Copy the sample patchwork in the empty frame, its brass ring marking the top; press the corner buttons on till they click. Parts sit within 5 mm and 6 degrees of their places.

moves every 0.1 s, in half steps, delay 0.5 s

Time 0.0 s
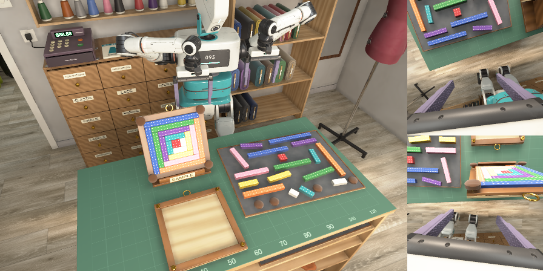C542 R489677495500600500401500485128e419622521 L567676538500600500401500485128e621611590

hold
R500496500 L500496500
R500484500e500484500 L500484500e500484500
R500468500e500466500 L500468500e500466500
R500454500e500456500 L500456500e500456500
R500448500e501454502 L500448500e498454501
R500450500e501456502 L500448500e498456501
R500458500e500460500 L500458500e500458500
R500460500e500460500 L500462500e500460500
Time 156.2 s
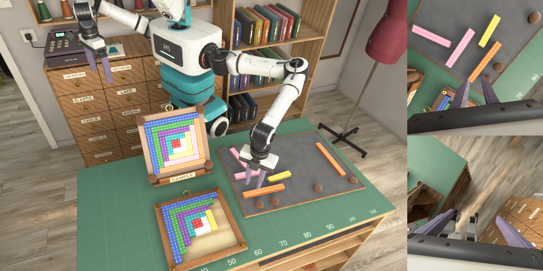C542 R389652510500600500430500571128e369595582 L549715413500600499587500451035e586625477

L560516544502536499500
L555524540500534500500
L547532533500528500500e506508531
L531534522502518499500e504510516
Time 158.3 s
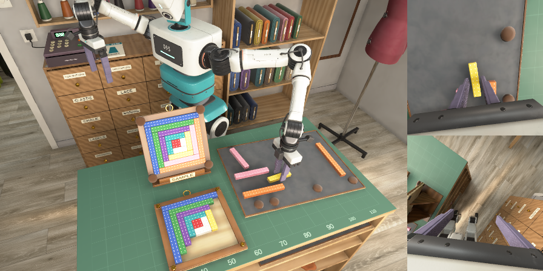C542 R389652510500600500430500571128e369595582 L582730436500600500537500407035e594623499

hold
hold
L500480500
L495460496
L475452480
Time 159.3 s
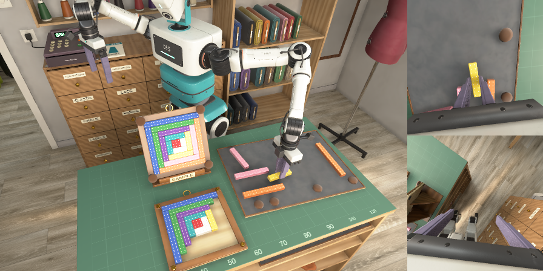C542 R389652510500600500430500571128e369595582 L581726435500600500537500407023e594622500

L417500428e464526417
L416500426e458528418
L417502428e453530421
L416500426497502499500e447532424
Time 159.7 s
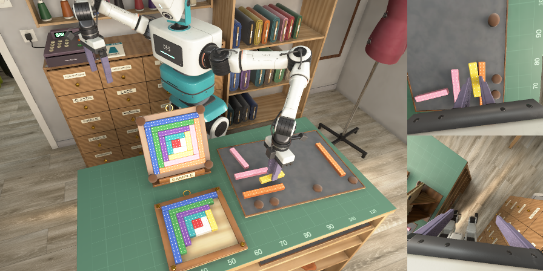C542 R389652510500600500430500571128e369595582 L568718424500600500536500407023e591623489

L418500425
L417500428498502501500
L417500428
L417500428497502499500
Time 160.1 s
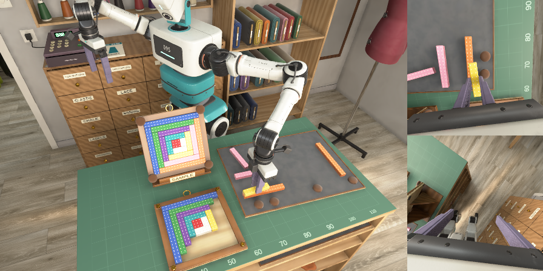C542 R389652510500600500430500571128e369596582 L549718408500600501536501407023e583629471

L417502428
L419502427497502499500
L427506433
L438512444
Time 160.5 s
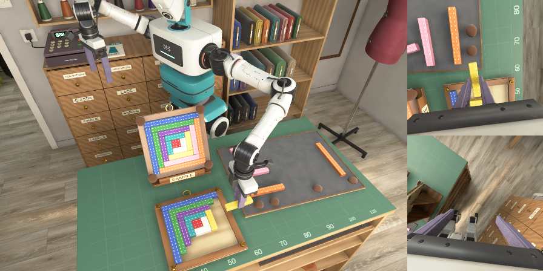C542 R389652510500600500430500571128e369595582 L531718392500600501534501406023e570636454

L459518461
L479522480
L495516491
L500506496
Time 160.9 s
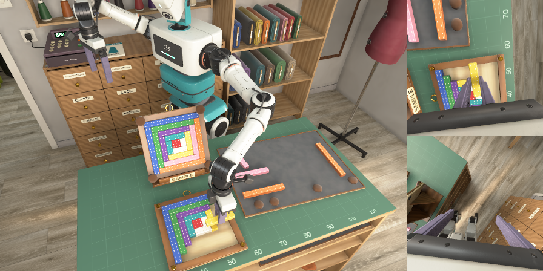C542 R389652510500600500430500571128e369595582 L513718376500600501533501406023e548642441

hold
hold
L501508497500502500500
L502516496
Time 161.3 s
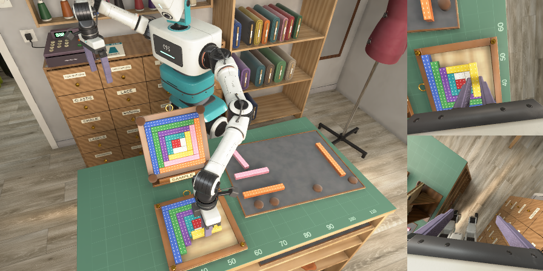C542 R388652510500600500430500571128e369595582 L503721368500600500533500406023e531645436

L501520497
L499520498
L497516502
L495512503
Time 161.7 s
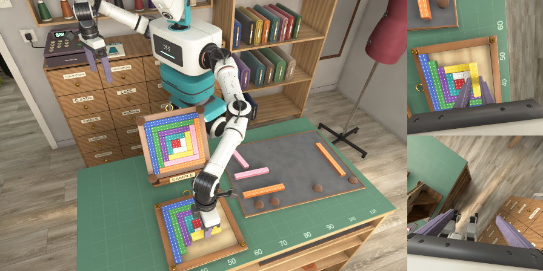C542 R389652510500600500430500571128e369595582 L503723367500600500533500406023e530646436

L495506503
L495502503501500502510
L498500501501500502509
hold
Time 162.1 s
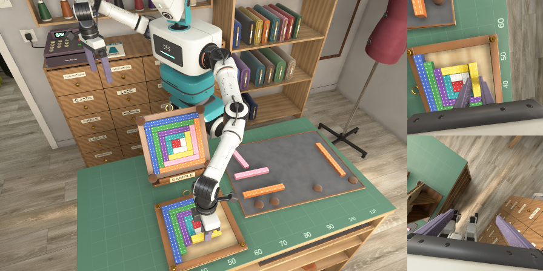C542 R389652510500600500430500571128e369595582 L503727366500600500532500405023e528647436

hold
hold
hold
hold
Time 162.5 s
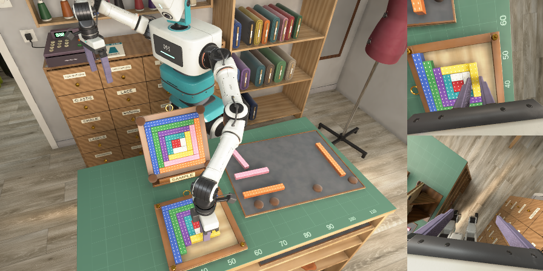C542 R389652510500600500430500571128e369595582 L502728367500600500532500405023e528648436

hold
L503480505499502498503
L507460512499506498500
L517454534500516500500
L527456559502526499500
L535466577502532499500
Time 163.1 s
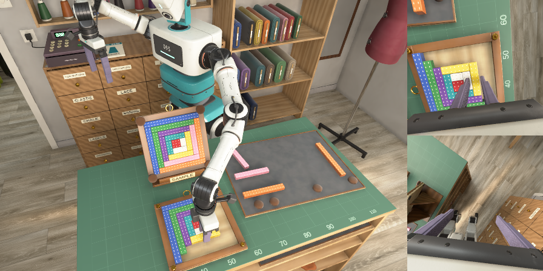C542 R389652510500600500430500571128e369595582 L502728367499600500532500405032e528648436

L537476585503536501500
L539488588503538501500
L539494588503538501500
L539498588503538501500
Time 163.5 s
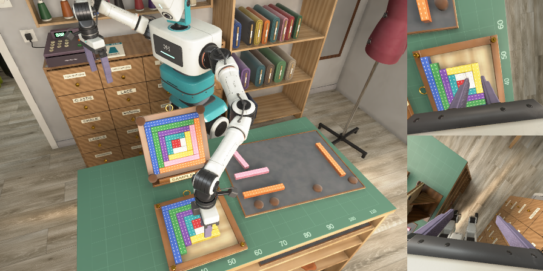C542 R389652510500600500430500571128e369595582 L503721370500600499526499404035e537645437

L538500587503538501500
L538502587503538501500
L539500588503538501500e557480555
L539500588504538500500e550482559
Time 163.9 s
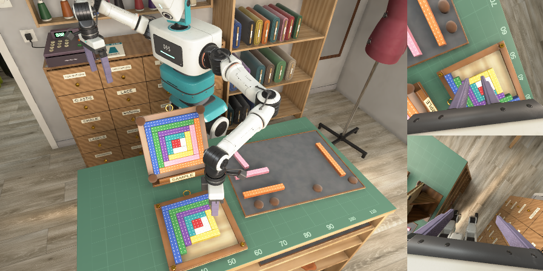C542 R389652510500600500430500571128e369595582 L510716385501600499504499400035e558640446

L536500588503538501500
L538502587502538499500
L538500587502538499500
L540500586503538501500
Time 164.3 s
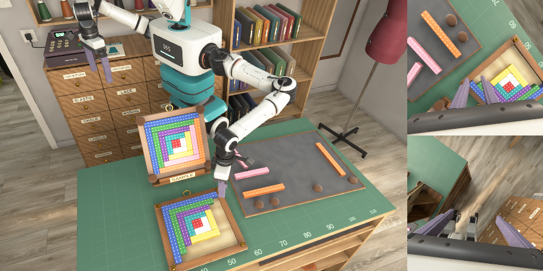C542 R389652510500600500430500571128e369595582 L519715407500600499472499404035e573634458

L540502586503536501500e531476579
L538508587502536499500e528478581
L537514585502538499500e519476577
L534524575503534501500e513476566
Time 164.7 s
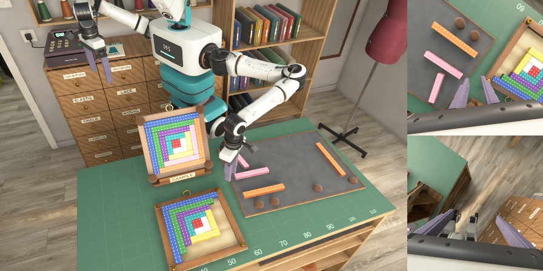C542 R389652510500600500430500571128e369595582 L527715424500600499449499414035e584629472

L530532564503528501500e506480550
L519534542502518499500e501488522
L509532520502508499500e500498500
L504520507
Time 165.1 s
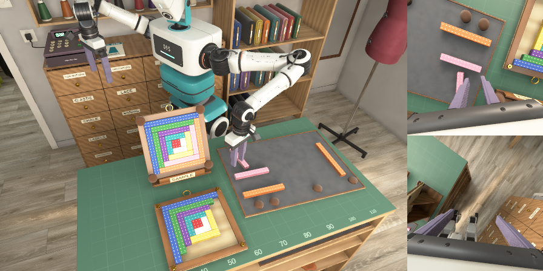C542 R389652510500600500430500571128e369595582 L536716445501600499424500435035e591623490

L501508502500500500500
hold
hold
hold
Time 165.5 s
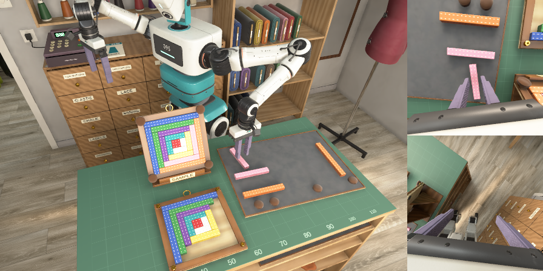C542 R389652510500600500430500571128e369595582 L543722459500600500412500452035e593619501

hold
L499512498
L496524498
L499524498
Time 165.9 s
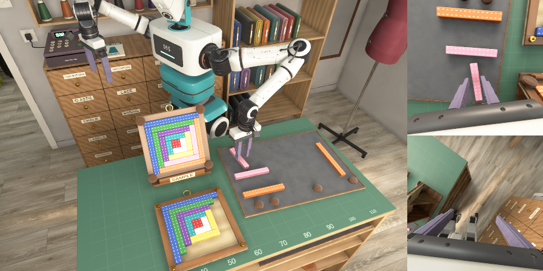C542 R389652510500600500430500571128e369596582 L543725460500600500412500453035e593619500

L500516500
L500508500
hold
hold
L500500500500500500465
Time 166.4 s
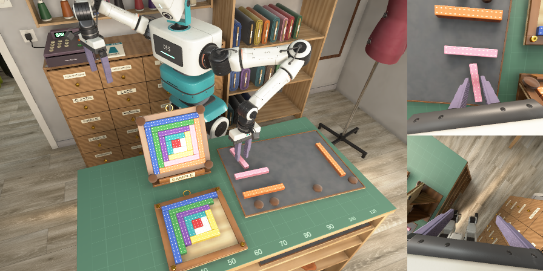C542 R389652510500600500430500571128e369595582 L543728459500600500412500453035e593620498

hold
hold
hold
hold
hold
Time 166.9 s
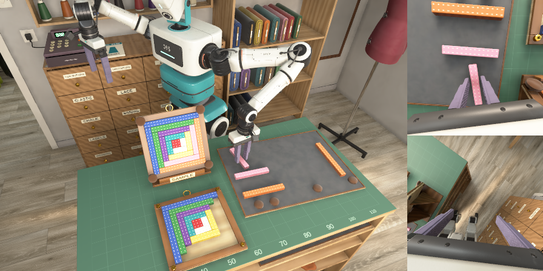C542 R389652510500600500430500571128e369596582 L542730459500600500412500453035e592620496

hold
hold
L500482500
L498464497
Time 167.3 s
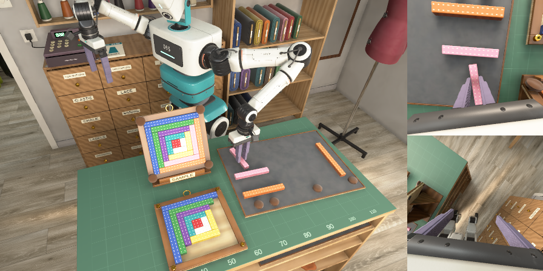C542 R389652510500600500430500571128e369596582 L542730459500600500412500453023e592620496

L492454474500502500500e502500508
L483452450500504500500
L474464427500504500500
L470478411500504500500
L467490406500506500500
L466498404498506501500e473532421
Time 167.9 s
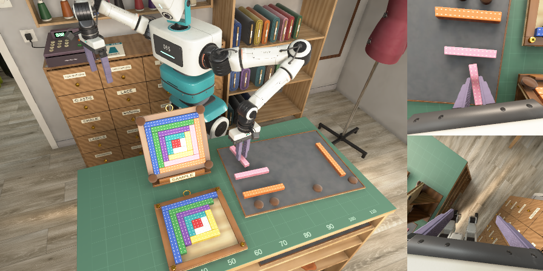C542 R389652510500600500430500571128e369596582 L542725458500600500412500453023e593619498

L469500405498506501500e469534426
L468498403498504501500e463532427
L466500404497504499500
L467500406497506499500
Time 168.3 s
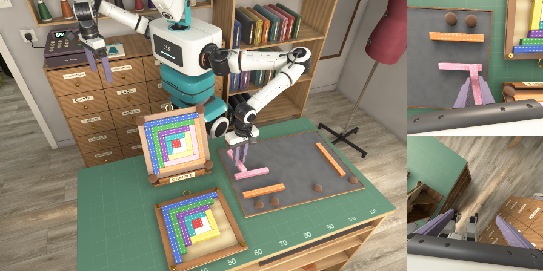C542 R389652510500600500430500571128e369596582 L536718442500600500410500456023e591622489

L469500405497506499500
L469500405497506499500
L469502405497506499500
L469502405497504499500
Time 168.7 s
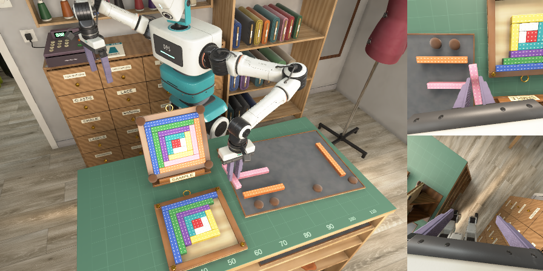C542 R389652510500600500430500571128e369595582 L529717421500600501408500460023e584629471

L472508415497504499500
L475514429497504499500
L487518452
L494520473497502499500
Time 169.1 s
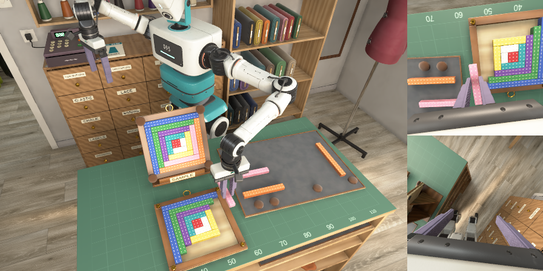C542 R389652510500600500430500571128e369595582 L522717400500600501407500464023e572635457

L500514488
hold
hold
L500500500
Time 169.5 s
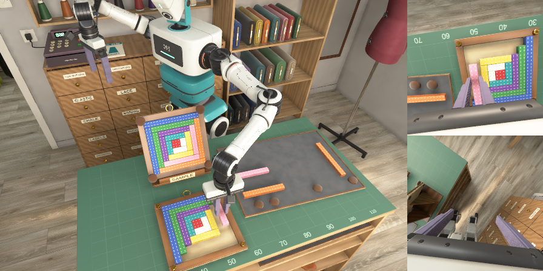C542 R389652510500600500430500571128e369595582 L516720383500600501406500467023e558640446

L500502500
L500510500
L500518500500498500500
L500522500
L500522500
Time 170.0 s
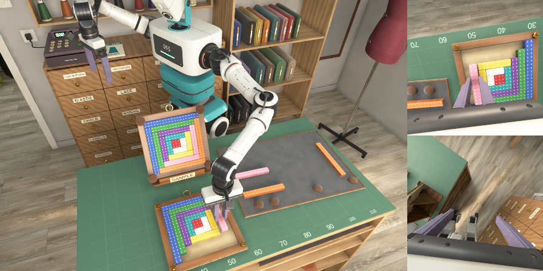C542 R389652510500600500430500571128e369595582 L515722381500600500405500468023e555642444

L496518500
L494512501
L495506503
L497502502500500500510
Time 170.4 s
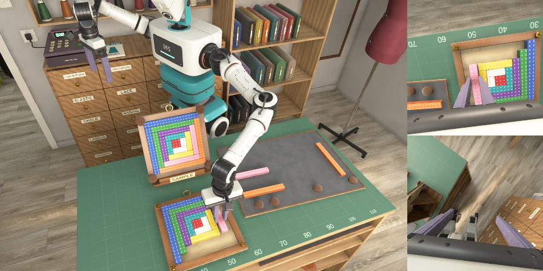C542 R389652510500600500430500571128e369595582 L515725381500600500406500467023e554642444

L498500501500500500509
hold
hold
hold
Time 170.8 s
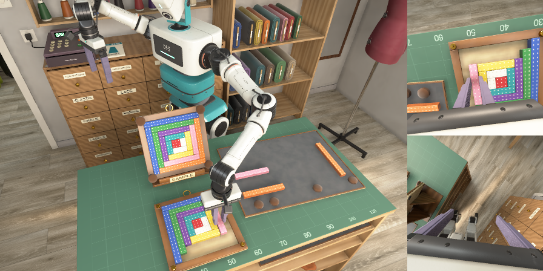C542 R389652510500600500430500571128e369595582 L515728381500600500406500467023e553643443

hold
hold
hold
L502480503501498502503
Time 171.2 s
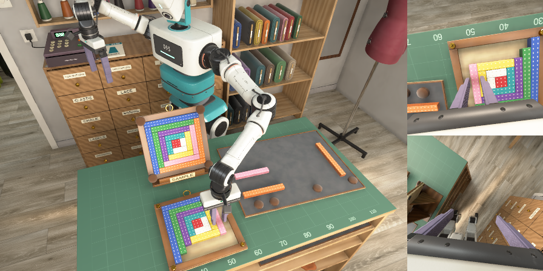C542 R389652510500600500430500571128e369595582 L514728381500600500406500467033e553643443

L506462510503494501500
L516456523502484499500
L524462537500472500500
L530470545500466500500
L532478548500466500500
L532486551502464499500
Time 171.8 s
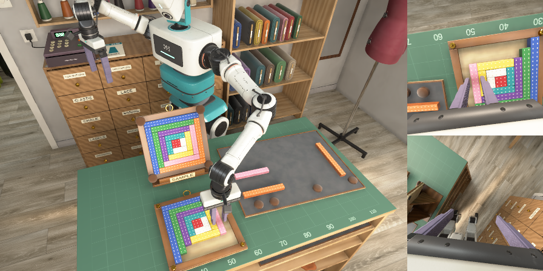C542 R389652510500600500430500571128e369595582 L514727381500600500406500466032e554643444

L532490551503464501500
L531492549503464501500
L532496548500464500500
L532498548500466500500e539486540
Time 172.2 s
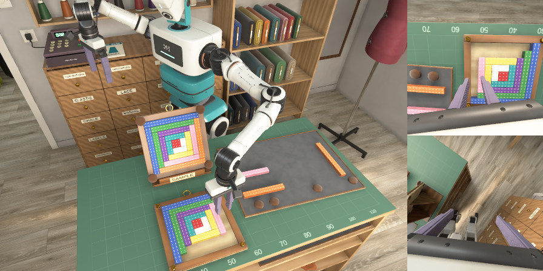C542 R389652510500600500430500571128e369595582 L519718388500600500414500449035e563639449

L532500548503466501500e535490540
L531500549503464501500
L533500550502464499500
L533500550500464500500
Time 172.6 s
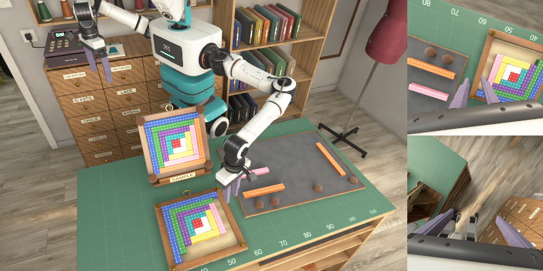C542 R389652510500600500430500571128e369595582 L526715399500600500431500428035e573634457

L532500548500464500500
L532502548503466501500
L531502549503466501500
L532504551500464500500e523490552
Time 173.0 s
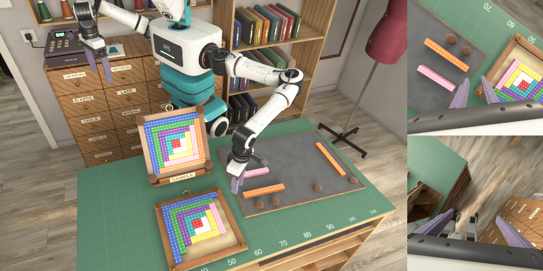C542 R389652510500600500430500571128e369595582 L532715409500600500449500414035e581631466

L532506551500464500500e521492553
L532510548500466500500e513484548
L531518547502466499500e510482542
L528522544503468501500e510490538
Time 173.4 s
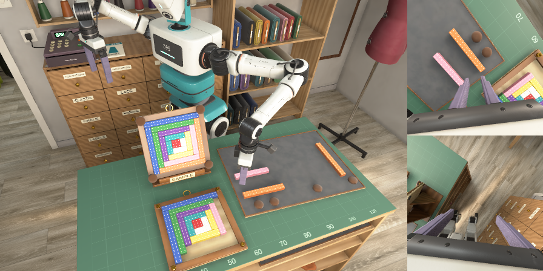C542 R389652510500600500430500571128e369595582 L540715421500600500478500402035e587627476

L524528537501474502500
L517532525500482500500
L508528514500490500500
L502516503
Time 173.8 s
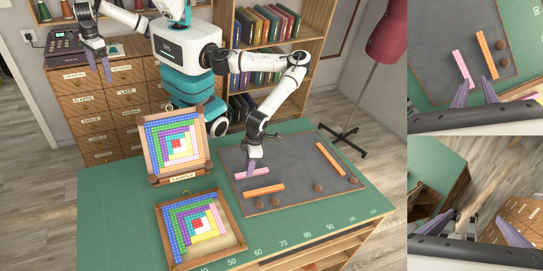C542 R389652510500600500430500571128e369596582 L547717432500600500505500400035e591624488

hold
hold
L500500500
L500502500
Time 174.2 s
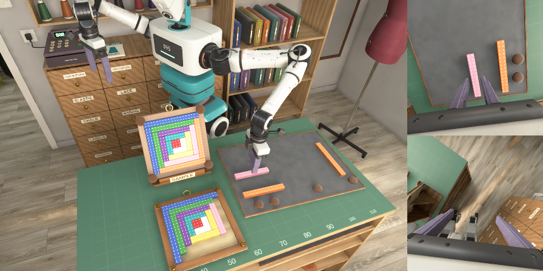C542 R389652510500600500430500571128e369595582 L552723440499600500525500403035e592622494

L500514500
L499524498501500497500
L499524498
L499516498
hold
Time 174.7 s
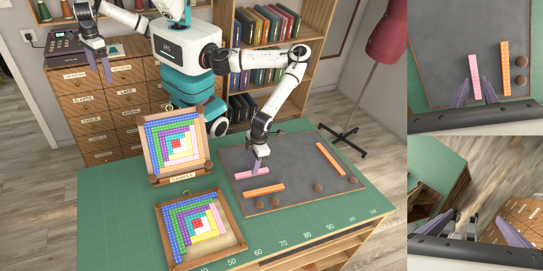C542 R389652510500600500430500571128e369595582 L553725441499600500527500404035e592622494

hold
L500500500498500501465
hold
hold
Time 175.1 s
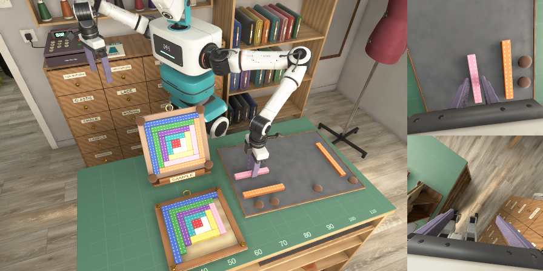C542 R389652510500600500430500571128e369595582 L553729440501600501527500404035e592623491

L500500500
hold
hold
hold
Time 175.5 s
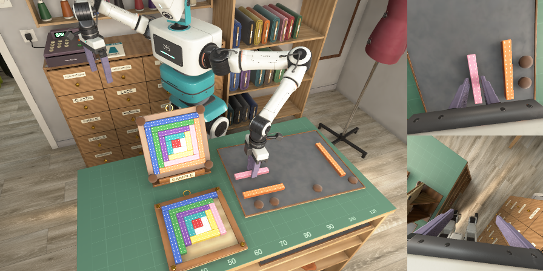C542 R389652510500600500430500571128e369595582 L553730440500600500527500404035e592623491

hold
L500482500
L500462496e504498519
L494452473502498499500e502506499
L489452444502496499500
L482466420500494500500
L479480406500492500500
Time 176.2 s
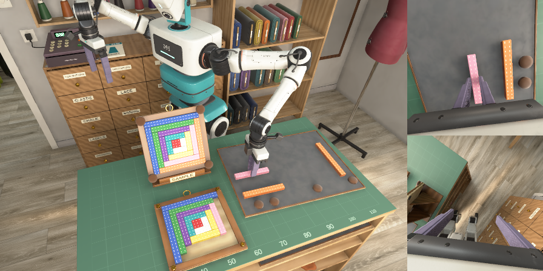C542 R389652510500600500430500571128e369595582 L553730440500600500527500404023e592623491

L479490399500490500500
L481498398500490500500
L480500396497492499500
L478500397497492499500
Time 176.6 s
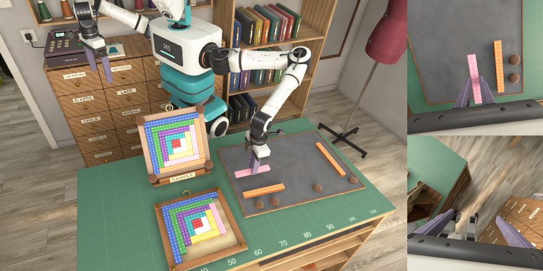C542 R389651510500600500430500571128e369595582 L552721436500600500527500404023e592623490

L479500399497490499500
L480500396497490499500
L480502396496492498500
L481504398496492498500
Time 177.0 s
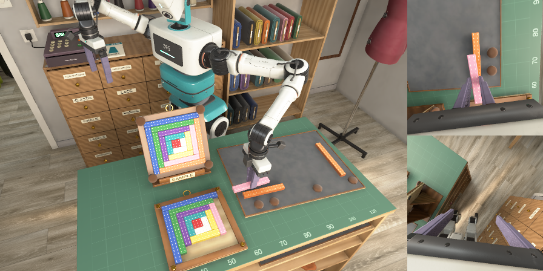C542 R389652510500600500430500571128e369595582 L547718413500600502535502406023e585628473

L483506406496492498500
L485508421497494499500
L492514447497496499500
L498518469498496497500
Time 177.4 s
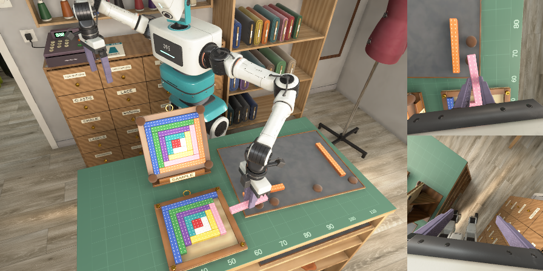C542 R389652510500600500430500571128e369595582 L542717390499600501541502409023e572634457

L501512486
hold
hold
hold
